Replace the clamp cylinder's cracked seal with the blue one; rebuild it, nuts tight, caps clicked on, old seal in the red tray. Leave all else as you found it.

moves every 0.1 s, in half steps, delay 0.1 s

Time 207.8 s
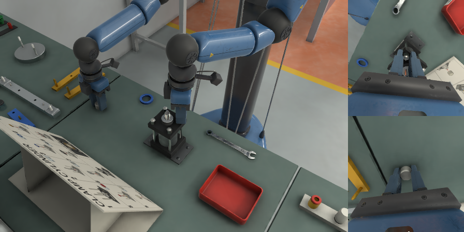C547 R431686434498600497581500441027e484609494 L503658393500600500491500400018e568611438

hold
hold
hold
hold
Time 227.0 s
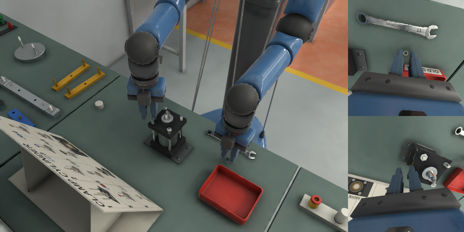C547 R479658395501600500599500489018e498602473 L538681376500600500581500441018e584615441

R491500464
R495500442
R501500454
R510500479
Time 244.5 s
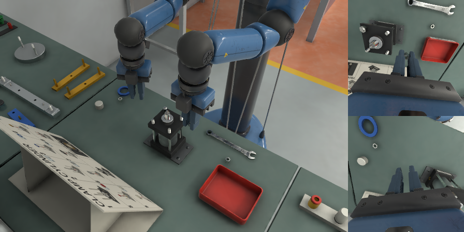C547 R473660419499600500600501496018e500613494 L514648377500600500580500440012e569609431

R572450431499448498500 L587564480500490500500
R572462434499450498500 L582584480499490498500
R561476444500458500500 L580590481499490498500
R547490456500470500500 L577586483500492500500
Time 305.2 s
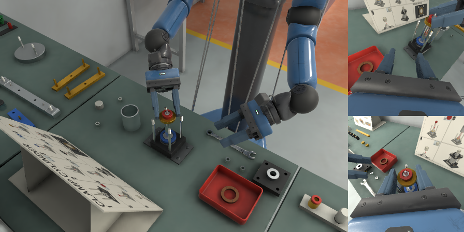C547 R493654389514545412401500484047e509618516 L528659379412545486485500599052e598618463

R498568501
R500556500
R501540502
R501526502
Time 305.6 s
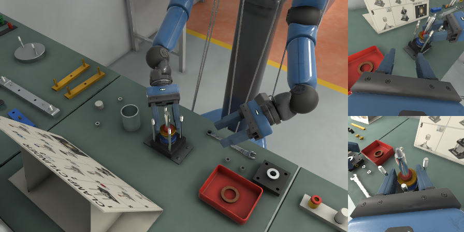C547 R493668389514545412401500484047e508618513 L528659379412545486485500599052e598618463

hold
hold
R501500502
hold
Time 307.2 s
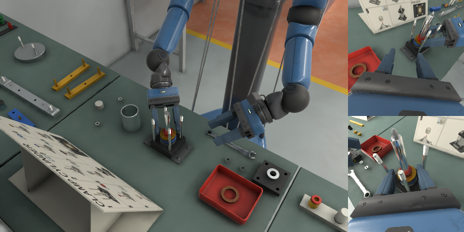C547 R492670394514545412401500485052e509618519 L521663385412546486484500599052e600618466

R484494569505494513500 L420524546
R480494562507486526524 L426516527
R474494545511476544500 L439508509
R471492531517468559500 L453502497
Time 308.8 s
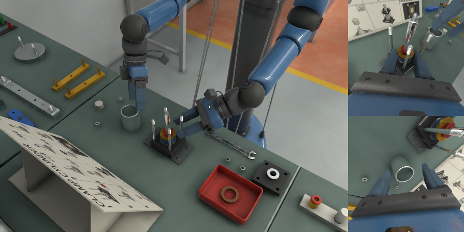C547 R466666414495595469550476417076e502616503 L499668392412545486485500599042e599618460

R476500488529444521500
R482500491523458513500
R490498494513476507500
hold
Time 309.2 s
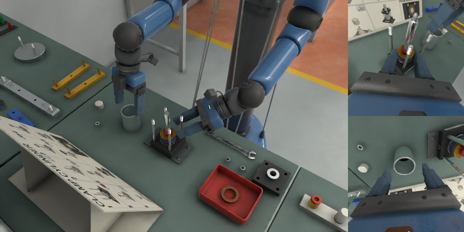C547 R461666412490598486580499440076e498613494 L499668392412545486485500599042e599618460

R501500502
hold
hold
hold
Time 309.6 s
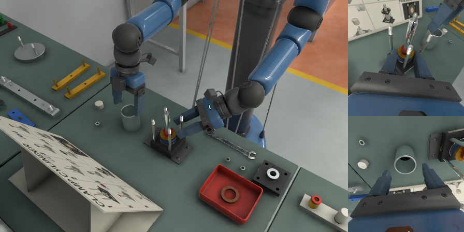C547 R461666412490599486581500441076e498613494 L499668392412545486485500599042e599618460

R500510500 L490500498
R500518500 L480500497
R501524502 L473498496
R501526502 L469498496
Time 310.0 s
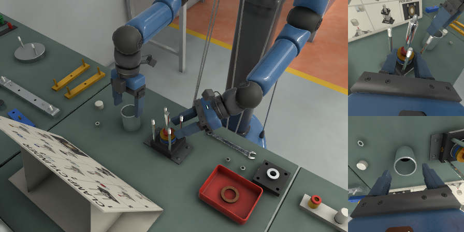C547 R461668412490599486581500441076e498613494 L496668392412545486484500599042e597618458

R500524500 L473500496
R500520500 L479500498
R500510500 L488500499
hold
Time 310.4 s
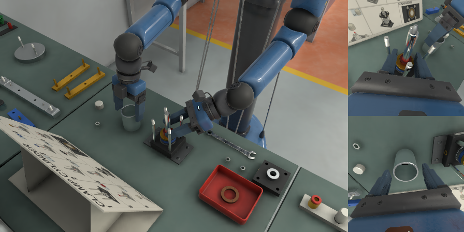C547 R461673412490599486581500441076e498613494 L491668391412546486485500599042e594618455

hold
R500500500500500500460 L501498502500500500460
R500500500500500500460 L501498502500500500460
R500500500500500500460 L500500500500500500460
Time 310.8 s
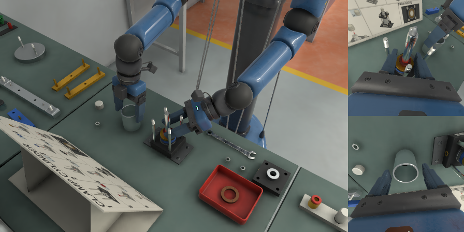C547 R461674412490599486581500441076e498613494 L491668391412545486485500599042e594618456

hold
R501498502500500500460 L500500500500500500464
R501498502500500500460
R500498500500500500490
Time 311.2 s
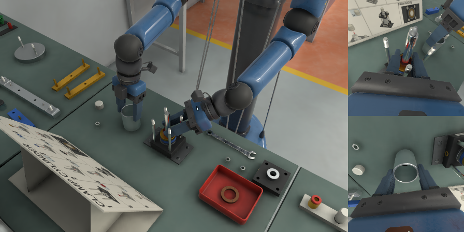C547 R461674412490599486581500441056e498613494 L491668391412546486485500599029e594618455

R500500500500500500490
R500498500500500500490
R500498500
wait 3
L500504500
L500512500
L500518500
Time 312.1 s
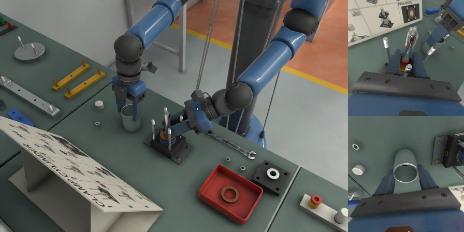C547 R461673412490599486581500441056e498613494 L491668391412545486485500599029e594618455

L500524500
L500530500
R498502496500500500500 L500534500
hold
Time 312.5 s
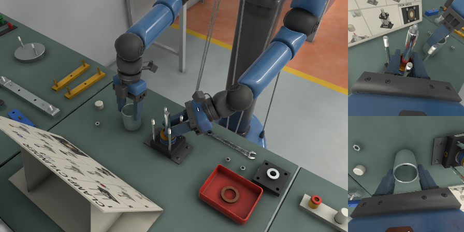C547 R462673412490598486581500441056e498613494 L491669391411543486485500599030e593618455

L500526500
L500518500
L500508500
L500498500
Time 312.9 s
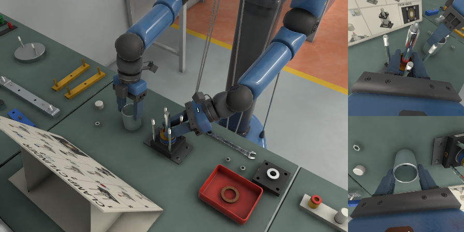C547 R462673412490598486581500441056e498613494 L491669391411544486485500599029e594618455

L500490500
L500488500
L500488500498500501500
hold
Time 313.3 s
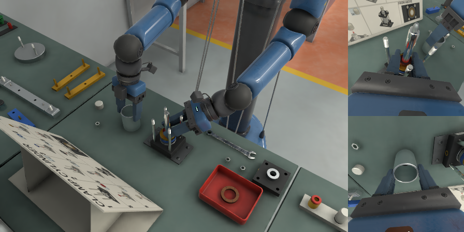C547 R461674412490599486581500441056e498613494 L490668391412546487485499599029e594618455

hold
R500500500
hold
L501498502
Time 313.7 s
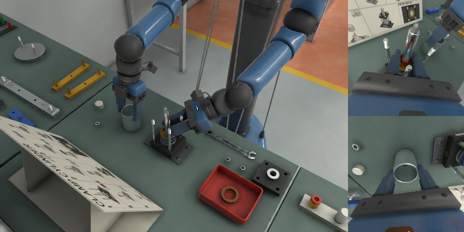C547 R461674412490599486581500441056e498613494 L490668391412546486485500599029e594618455

L501502502
L501508502
hold
hold
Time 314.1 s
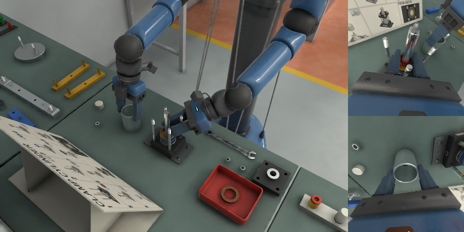C547 R461674412490599486581500441056e498613494 L490669391412546486485500599029e594618455

hold
L502500499500500500513
hold
hold
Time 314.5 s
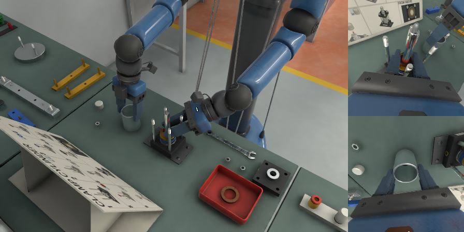C547 R461674412490599486581500441056e498613494 L490669391412545487485500599029e594618455

hold
hold
L501500502
hold
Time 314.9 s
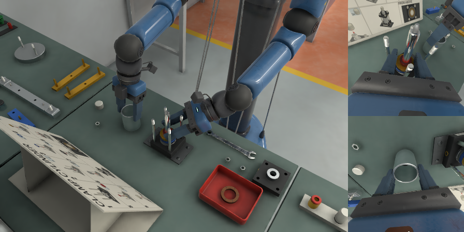C547 R461674412490599486581500441056e498613494 L491669391412546486485500599042e594618455

hold
R502480499 L516498505
R507456496 L535498507
R515432490 L556498509
R524416485 L572496508496502497500
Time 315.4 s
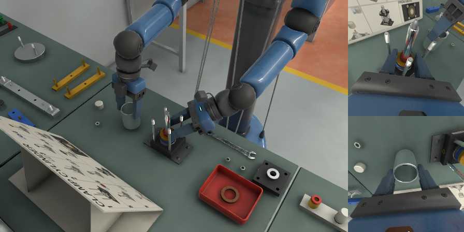C547 R462667411490598486581500441056e499612493 L496669392412546487485500599042e598618459

R532404479 L580498502486508491500
R535396475 L580498493476516483540
R536392474 L574500482463526472540
R537394472 L566502471451534462540
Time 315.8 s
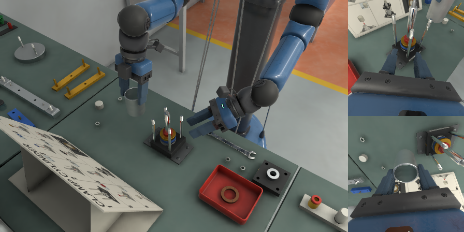C547 R469645407490598486581500441056e499610487 L513668391416552487494515599042e601618466

R540412468498500501500 L562502463447542458540
R549434464496500500500 L560502460448550457540
R562466459499500498500 L563502461450554456540
R568494453504500498500 L565500460452558455540
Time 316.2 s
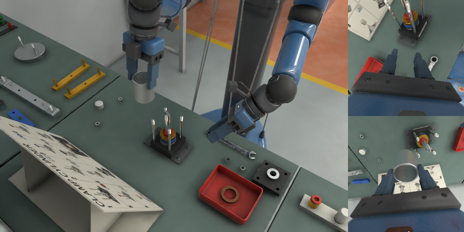C547 R479628399489598484581499441056e502606477 L527668384431572489536547581042e599618462

R561512457 L565502460459562456540
R550518465 L562506459464564456540
R528512481 L563510461467566458500
R507502496500500500500 L562514463472568458500
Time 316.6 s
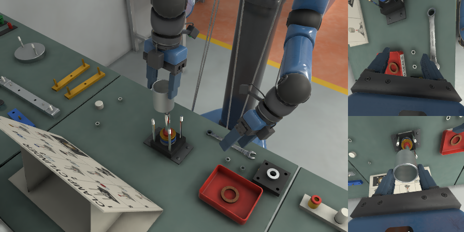C547 R492631391490599486581500441056e506603473 L542670375453588492581547537091e596618454

L564514463476572458500
L565514460481574458500
L563514461486572460500
L560512464490570463500
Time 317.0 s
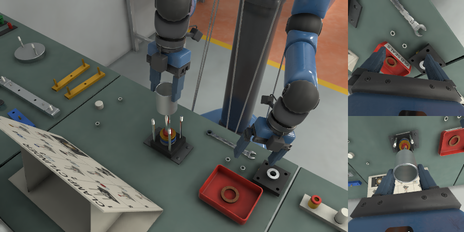C547 R492631391490599486581500441056e506603473 L556673367478597495596520480094e593617444

L551508469495560469500
L538506478499546476500
L521502489500524487500
L505500497
